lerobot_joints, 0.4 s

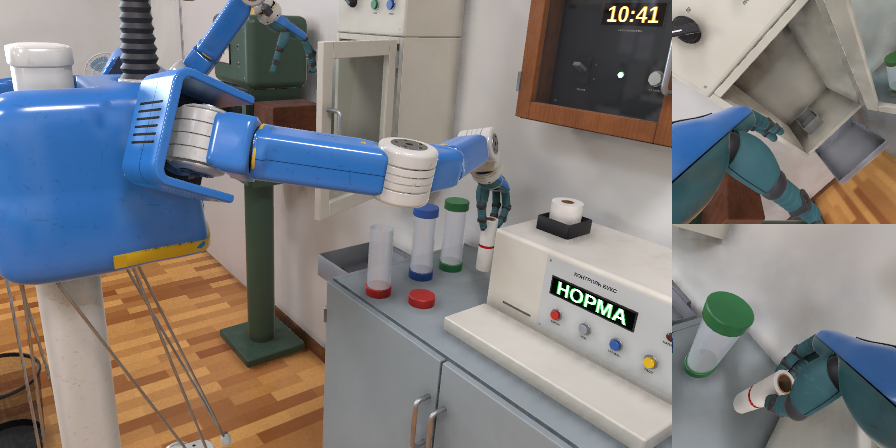R joints 70 50 -63 68 -111 54 -157, 755 -216 962, 0 0 -100, 98 22 0, 28, tips 15 25 124, 22 68 125, 4 68 125. L joints 60 71 -5 107 75 -111 35, 520 324 1259, 0 0 -100, -100 0 0, 96, tips 15 12 123, 21 -106 124, 4 -106 125. Torso joints 613. Base. Camera -177 -1089 1399, 48 80 -35, 86 -50 3
{"right_j1.pos": 69.7, "right_j2.pos": 49.7, "right_j3.pos": -62.7, "right_j4.pos": 67.7, "right_j5.pos": -110.9, "right_j6.pos": 53.9, "right_j7.pos": -157.5, "right_grip.pos": 29, "right_thumb_x.pos": 14.9, "right_thumb_y.pos": 25.4, "right_thumb_z.pos": 124.1, "right_index_x.pos": 21.5, "right_index_y.pos": 68.4, "right_index_z.pos": 125.0, "right_middle_x.pos": 3.8, "right_middle_y.pos": 68.4, "right_middle_z.pos": 125.2, "left_j1.pos": 59.7, "left_j2.pos": 71.4, "left_j3.pos": -5.4, "left_j4.pos": 107.4, "left_j5.pos": 75.0, "left_j6.pos": -111.1, "left_j7.pos": 35.4, "left_grip.pos": 100, "left_thumb_x.pos": 15.1, "left_thumb_y.pos": 11.9, "left_thumb_z.pos": 123.1, "left_index_x.pos": 21.2, "left_index_y.pos": -105.6, "left_index_z.pos": 124.2, "left_middle_x.pos": 4.1, "left_middle_y.pos": -106.2, "left_middle_z.pos": 125.3, "t1.pos": 612.7, "forward.pos": 0.0, "left.pos": 0.0, "turn_left.pos": 0.0}

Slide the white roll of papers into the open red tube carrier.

{"right_j1.pos": 71.7, "right_j2.pos": 60.4, "right_j3.pos": -60.1, "right_j4.pos": 88.7, "right_j5.pos": -108.2, "right_j6.pos": 61.4, "right_j7.pos": -151.6, "right_grip.pos": 14, "right_thumb_x.pos": 16.2, "right_thumb_y.pos": 41.3, "right_thumb_z.pos": 119.7, "right_index_x.pos": 20.5, "right_index_y.pos": 57.3, "right_index_z.pos": 122.4, "right_middle_x.pos": 4.1, "right_middle_y.pos": 63.4, "right_middle_z.pos": 123.8, "left_j1.pos": 59.7, "left_j2.pos": 71.4, "left_j3.pos": -5.4, "left_j4.pos": 107.4, "left_j5.pos": 75.0, "left_j6.pos": -111.0, "left_j7.pos": 35.4, "left_grip.pos": 100, "left_thumb_x.pos": 15.1, "left_thumb_y.pos": 11.9, "left_thumb_z.pos": 123.1, "left_index_x.pos": 21.2, "left_index_y.pos": -105.6, "left_index_z.pos": 124.2, "left_middle_x.pos": 4.1, "left_middle_y.pos": -106.2, "left_middle_z.pos": 125.3, "t1.pos": 612.7, "forward.pos": 0.0, "left.pos": 0.1, "turn_left.pos": 0.0}
